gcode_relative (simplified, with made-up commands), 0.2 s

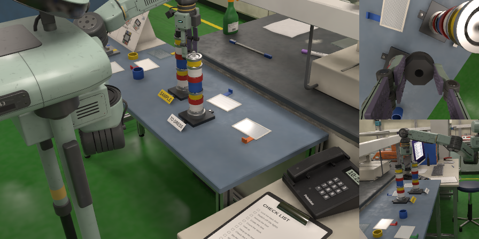R 702 291 235, 0 0 -100, -92 -40 0, 40. Base. Camera -77 -907 843, 44 72 -53, 84 -55 -6

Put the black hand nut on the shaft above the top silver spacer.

G91 G1 X25.0 Y-30.4 Z31.7 A0.1 B0.2 C6.6 S38.2
